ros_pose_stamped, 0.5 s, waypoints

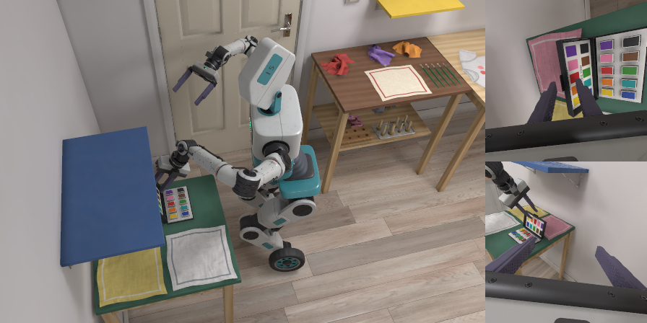R 434 -134 1081, 63 68 -38, 73 -68 0, 128. L 552 285 946, 56 11 -82, -81 -16 -57, 40. Base. Camera 263 1407 2419, -4 -65 -76, -100 5 1
right_pose: {position: {x: 0.4339, y: -0.1343, z: 1.0810}, orientation: {x: -0.761, y: -0.331, z: -0.512, w: 0.222}}
right_gripper: {position: 0.1280}
left_pose: {position: {x: 0.5524, y: 0.2855, z: 0.9465}, orientation: {x: -0.737, y: 0.607, z: -0.190, w: 0.231}}
left_gripper: {position: 0.0403}
base: {forward: 0.0000, left: 0.0000, turn_left: 0.000}

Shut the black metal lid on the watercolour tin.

right_pose: {position: {x: 0.4341, y: -0.1341, z: 1.0813}, orientation: {x: -0.761, y: -0.331, z: -0.512, w: 0.222}}
left_pose: {position: {x: 0.5704, y: 0.2890, z: 0.9209}, orientation: {x: -0.737, y: 0.607, z: -0.189, w: 0.231}}
